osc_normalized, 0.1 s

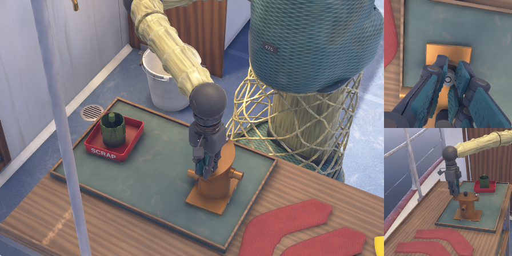R 783 221 1016, 0 1 -100, 9 -100 -1, 13. Camera 1635 905 2259, -53 -46 -71, -66 75 1

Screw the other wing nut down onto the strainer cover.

[0.000, 0.000, 0.000, -0.002, 0.002, -0.316, 1.00]
